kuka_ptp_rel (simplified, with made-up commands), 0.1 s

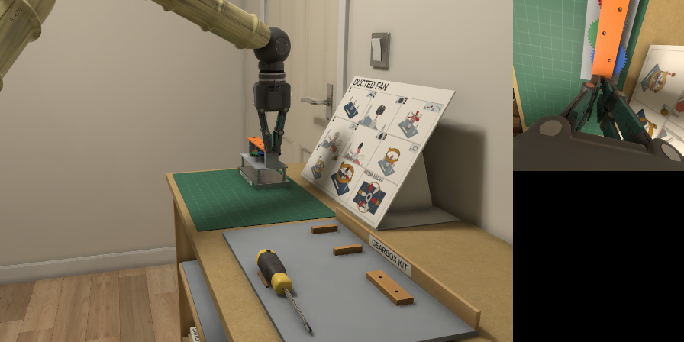R joints 137 -12 -27 81 29 -64 113, 859 -315 113, 1 1 -100, 65 -76 0, 8. Torso joints 485. Base. Camera -169 -917 360, 82 52 -25, 53 -85 -1

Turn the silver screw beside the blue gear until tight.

PTP_REL {A1 0.15, A2 -0.28, A3 -0.13, A4 0.26, A5 0.14, A6 -0.08, A7 7.16}
GRIP(0.0)
SET_torso({t1 -1.1})
